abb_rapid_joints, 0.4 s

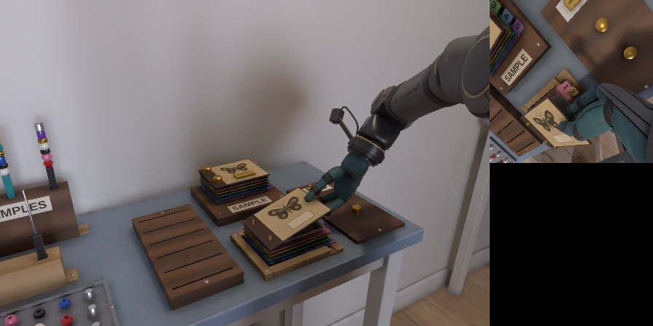R joints 46 37 12 82 27 84 50, 461 -135 74, 8 97 -23, 1 -23 -97, 1, tips 13 30 104, 18 44 105, 4 43 105. Torso joints 425. Base. Camera 48 268 399, 77 -50 -40, -55 -84 -2
MoveAbsJ [46.5,37.0,12.0,81.6,26.9,83.9,49.9], vmax, fine, tool0;
g_MoveTo 0.7;
Set_thumb [12.9,30.3,104.0];
Set_index [17.9,43.6,105.2];
Set_middle [3.7,43.4,104.6];
Set_torso [425.0];
Set_base [0.0,0.0,0.0];

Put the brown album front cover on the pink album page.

MoveAbsJ [46.5,36.9,12.0,81.5,26.9,84.0,49.9], vmax, fine, tool0;
g_MoveTo 11.5;
Set_thumb [12.9,24.8,104.1];
Set_index [17.8,51.2,105.3];
Set_middle [3.7,51.7,104.7];
